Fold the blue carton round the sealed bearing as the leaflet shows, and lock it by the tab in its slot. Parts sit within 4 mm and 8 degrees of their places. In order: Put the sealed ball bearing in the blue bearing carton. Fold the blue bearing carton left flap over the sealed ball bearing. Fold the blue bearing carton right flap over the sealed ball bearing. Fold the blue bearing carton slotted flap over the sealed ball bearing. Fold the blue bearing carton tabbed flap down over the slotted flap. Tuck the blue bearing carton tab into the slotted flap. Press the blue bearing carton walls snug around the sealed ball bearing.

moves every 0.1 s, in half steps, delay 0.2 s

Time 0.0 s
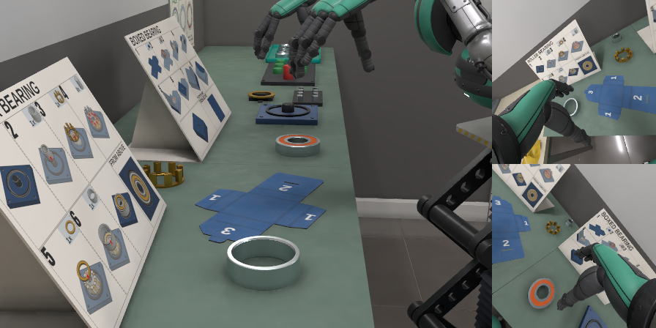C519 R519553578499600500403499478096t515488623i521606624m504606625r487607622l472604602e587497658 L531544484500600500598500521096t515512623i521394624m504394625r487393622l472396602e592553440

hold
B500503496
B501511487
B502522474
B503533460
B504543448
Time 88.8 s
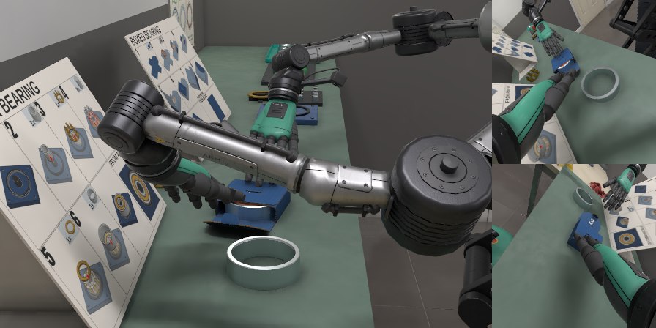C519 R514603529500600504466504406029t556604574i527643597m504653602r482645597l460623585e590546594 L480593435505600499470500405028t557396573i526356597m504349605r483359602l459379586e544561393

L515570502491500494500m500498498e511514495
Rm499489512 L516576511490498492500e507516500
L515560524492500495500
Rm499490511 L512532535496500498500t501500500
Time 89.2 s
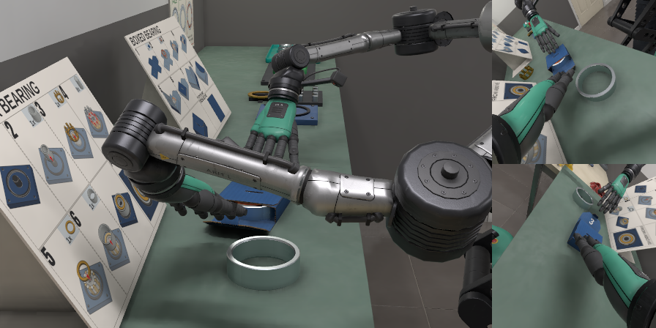C519 R514603529500600504466504406029t556604574i527643597m504653602r482645597l460623585e590546594 L482602435508600494470497405030t555396575i527356597m504346602r483355598l460378585e545564393

Rm499490510 L511510540501500502500
Rm499491509 L510504543507500503500t501500500
L511506545513500506500t499500500
Rm499490510 L512508542517500508500
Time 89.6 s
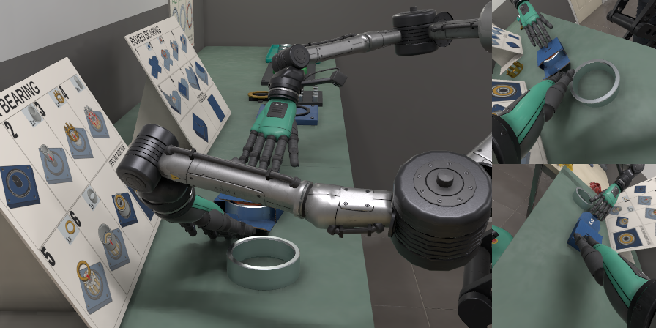C519 R514603529500600504466504406029t556604574i527643597m504654602r482645597l460623585e590546594 L486609443509599493470496405030t557397575i527356597m504346602r483355598l460378585e546567394

L510506536515500509500
L508504532512500509500m500499499
L507500531509500506500m500499498
L507498531m500496495
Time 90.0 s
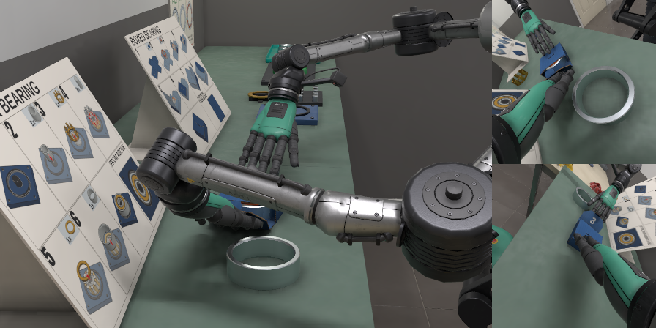C519 R514603529500600504466504406029t556604574i527643597m504653602r482645597l460623585e590546594 L488610450504600502470503405029t556396575i527356597m504349605r483355598l460378585e549569392

L507492531m500494493
Rm498490509 L507490531i500499498m500493493
L506490529i500499498m500492491r499497497
Rm498493507 L506490525i500497496m500490490
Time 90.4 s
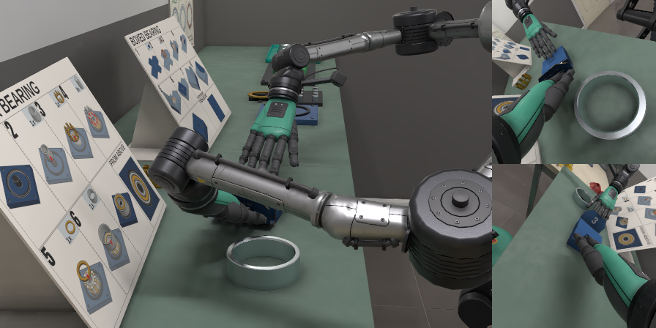C519 R513603529500600504466504406028t556604574i527643597m505652604r482645597l460623585e590546594 L489609454502600504471505404025t556396575i526359600m505355610r483358600l460378585e550570392

Rm499492507 Li501495495m500488488r499496495
Rm499493506 L503494517503502501500i501494494m500486486r499493492
Rm499494505 Li501494493m500485484r499493491
Rm499496504 Li501495494m500485483r500494493
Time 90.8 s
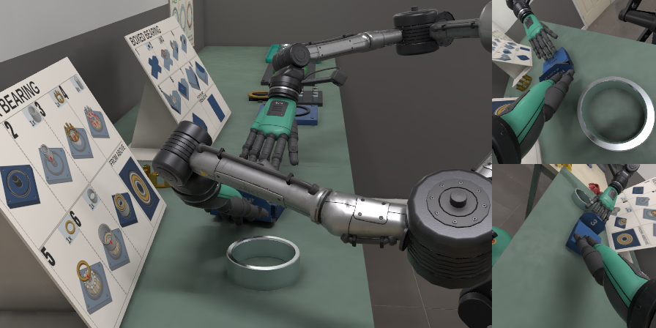C519 R513602530499600503466503406027t556604574i527643597m504648607r482645597l460623585e591546594 L489608456502600504471504404023t556396575i526360601m504357612r482359602l460378585e549570392

Rm499497504 L501492513i501495493m500484482r500494493
Rm499498503 Li501494493m500483480r500494492
R502516499m499498503 Li501495494m500483479r500493491
R501514497m499499502 Lm500483478
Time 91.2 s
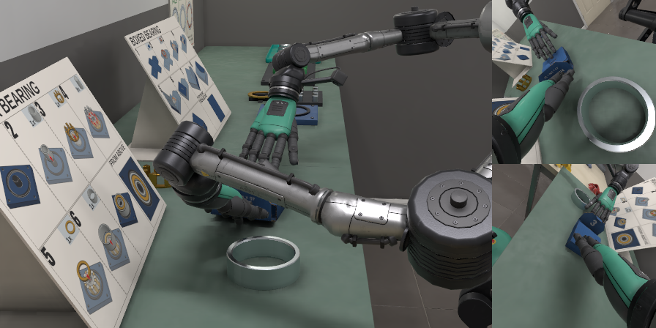C519 R513602530499600503466503406027t556604574i527643597m504648606r482645597l460623585e591546595 L489609456501600504472504404025t556396575i527358598m504355611r482357599l460378585e549570392

R501512497 Li501495494m500482475r500496495
R502510496512498493500m499500501 L502490515m500482475r500496495
R503508498m500501500 L501490513i501498497m500484476r499496495
R502508496m500502499 L502488515i501498497m500484476r499498499
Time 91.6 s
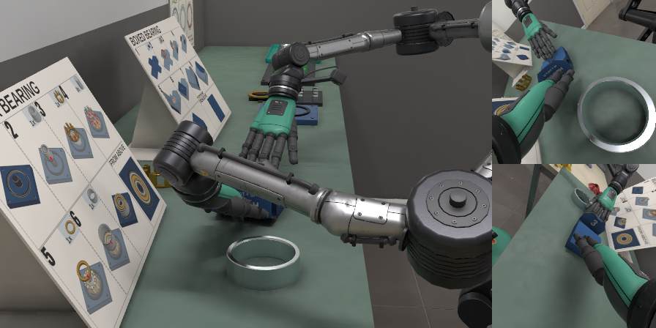C519 R513602530500600504466503406028t556604574i527643597m504650605r482645597l460623585e591546594 L489609456501600504472504404029t556396575i527354594m505350607r483354595l460378585e549570392

L504490514i501500500m500485476
R502508499509498495500m502498502 L505490516i500503504m500486477r500499499
L505490516i499502503r500501500
L503490517i499503503m500487478
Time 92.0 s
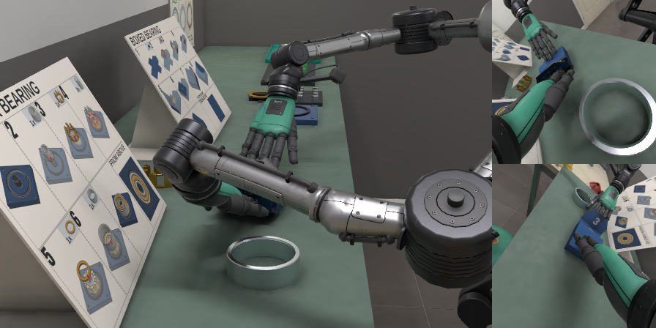C519 R513602530501600505466505406029t556604574i527643597m503653603r482645597l460623585e590545594 L490608457501600504471504404031t556396575i528354593m504347602r482352594l460378585e549570392

Rm502500500 Lr500501501
L502492515i500501501m500488480r500502503
Rm502501499 Lm500490483
Rm502501498 Lm500491484r500502503
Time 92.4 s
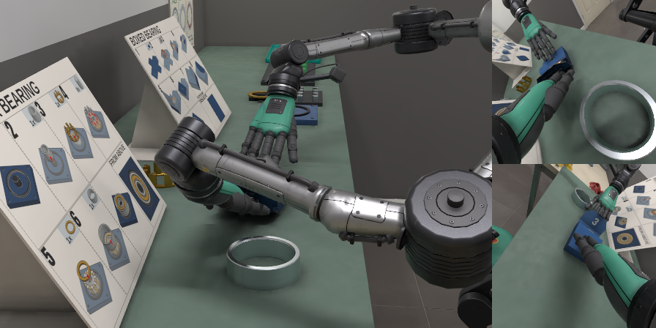C519 R513601530501600505466505406029t556604574i527643597m504652604r482645597l460623585e590545594 L490608458501600503471504404030t556396575i527357596m504347603r482353594l460378585e549570393

Lm500487479
L500494504m500487478
R503510498m501500499 L498500497m500488482
R503512498m501498500 L495506489m500487481
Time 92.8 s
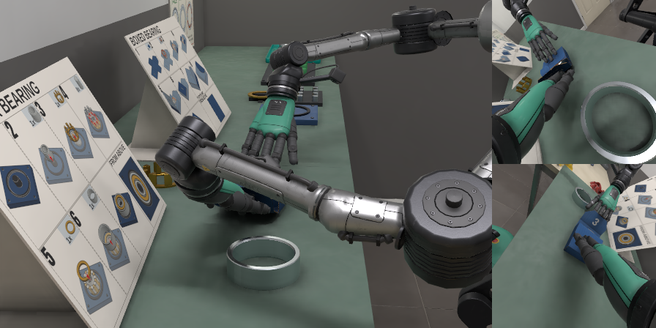C519 R513602530501600505466505406030t556604574i527643597m505654602r482645597l460623585e590545594 L490608459501600504471504404029t556396575i527357597m504349602r482355598l460378585e549570393

R503512501m501499499 L494510483m501488484
R502510503m502499498 L492508476502502499500
R503508505m501500498 L490502469498500501500m500493490
R504508502m501498502 L488486462494500501500
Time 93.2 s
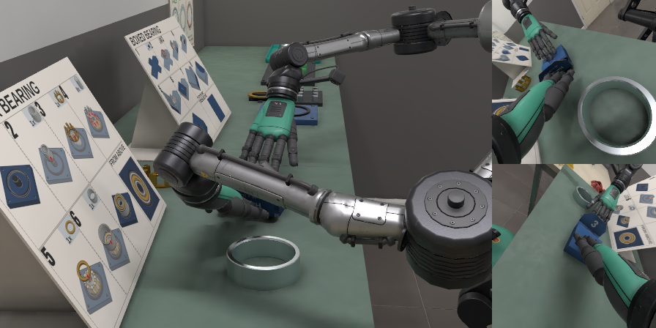C519 R513603530502600506466507406030t556604574i527643597m505655598r482645597l460623585e589545593 L489610455501600504470505405034t556396575i527357597m505340589r482355598l460378585e550570392

Rm501497504r501500500 L488466458492500503500m500498498
R503506501m501496505 L488444462489500502500m500500501
Rm501496506 L489430471488500503500m500502506
Ri499499501r501499501 L495424489486500504500m500505510
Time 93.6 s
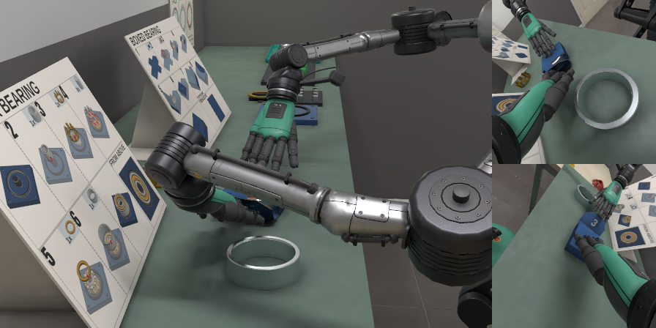C519 R514603530502600507466507406031t556604574i527644596m505656597r482646596l460623585e590546593 L486604448500600499470499405035t556396575i527357597m505336585r482355598l460378585e549567390

Rm500495507 L503424512486500504500m500506510
Rr500498501 L512438538486500504500m500507510
Rm500495507r500499501 L516460560488500503500m500505507e476490522
Rm501495507 L520484570489500502500m500504505e477500528
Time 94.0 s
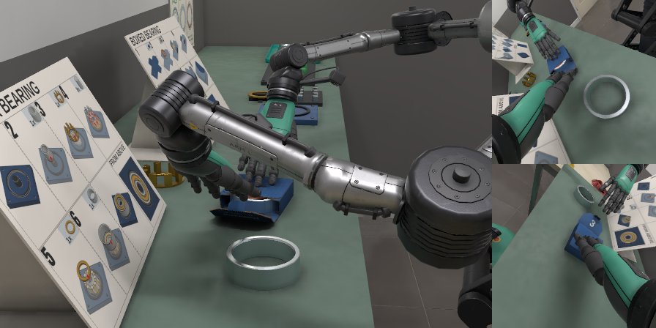C519 R514603530502600506466507406030t556604574i526643597m504656598r483645597l460623585e590546593 L486591447497600491470491405032t556396575i527357597m505342596r482355598l460378585e546562391

Rm501494508 L521500572492500503500
Ri501500500 L516508556495500503500
L507506531
Rm501494506 L500502507500500500500
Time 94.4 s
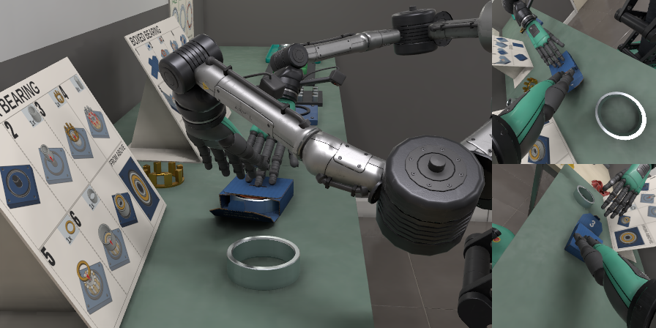C519 R514603530502600506466506406030t556604574i526643597m504656599r483645597l460623585e590546594 L491588461495599484471483406030t556396575i527357597m505347602r482355598l460378585e542563397

L500500500
Rm501493507
Rm501493508 L501502502
L504512514
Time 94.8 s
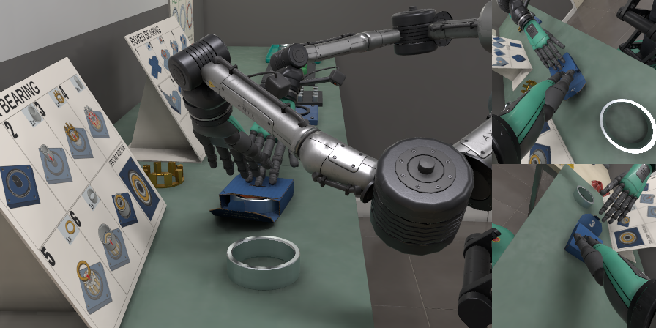C519 R514603530502600506466506406030t556604574i527643597m504655599r483645598l460623585e590546594 L491589463495598483471483406030t556396575i527357597m505347602r482355598l460378585e541563398

L510524527
Rm501492509 L512534535502500499500
Rm500491510 L510540531504500500500
L506540525506500499500
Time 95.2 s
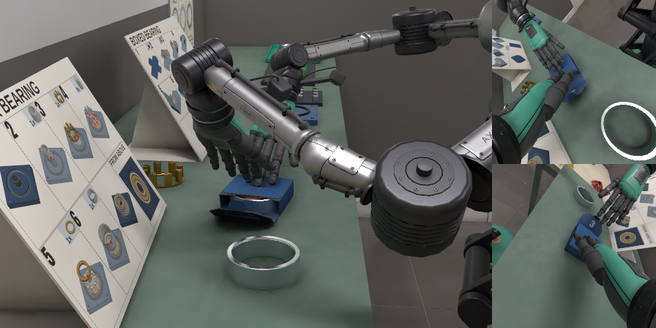C519 R514603530501600506466506406030t556604574i527643597m504655600r483645598l460623585e590546594 L493592466495599484471483406030t556396575i527357597m505347602r482355598l460378585e542565399

Rm500491510 L505536516
Rm501490510 L503530508
L500524504
L500516500
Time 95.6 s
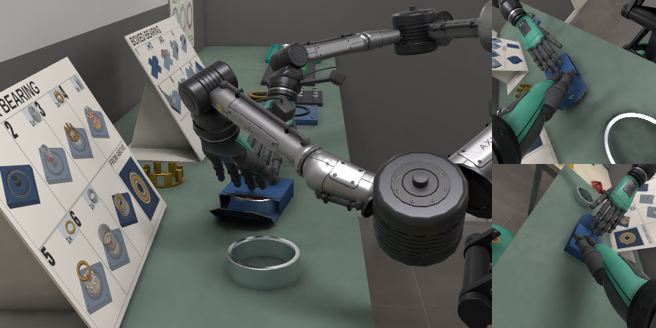C519 R514603530501600506466506406029t556604574i527643597m504654601r483645598l460623585e590546594 L494600471496599486471486405030t556396575i527357597m505346602r482355598l460378585e543569400

L500510500500500500500
R502502503m501491509 Lm499502503
R505494504 Lm499503503
R505486509
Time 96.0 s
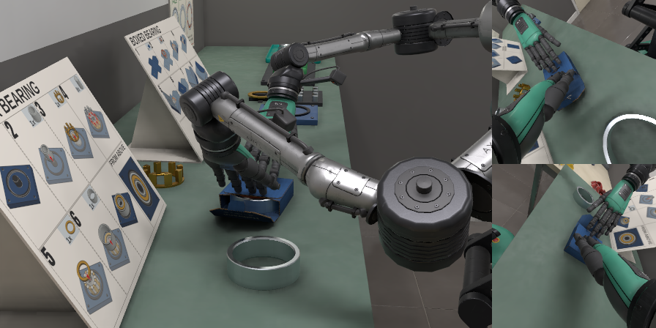C519 R514603530501600506466506406029t556604574i527643597m504653602r483645598l460623585e590546594 L494601471496599489471488405031t556396575i527357597m505345600r482355598l460378585e544569399

R505482516 Lm499504504
R509486530m502494506e512484511
R512494542m501498503e520488518 Lm499503504
R510504539m500505496
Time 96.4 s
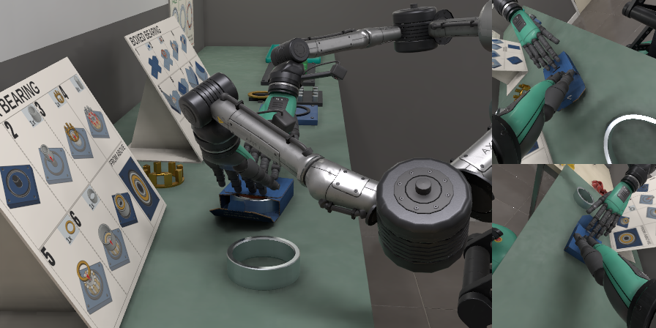C519 R515600532502600507467508406025t556604574i527643597m505646609r483645598l460623585e591543595 L494601471496599489470488405031t556396575i527357597m505345599r482355598l460378585e543569400

R507514526m499506494 Lm498504505
R503520512m499505494 Lm498505506
R500524504m499503496 Lm498505506
R500524500 Lm498506507
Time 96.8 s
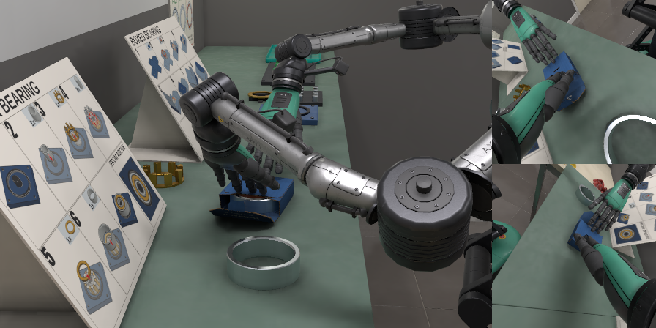C519 R517601539503600508467508406029t556604574i527643597m505653603r483645598l460623585e594544597 L494601471496599489470488405031t556396575i527357597m505345600r482355598l460378585e544569400

R499524498 L499506498
R499520498
hold
Ri499500500m498497504
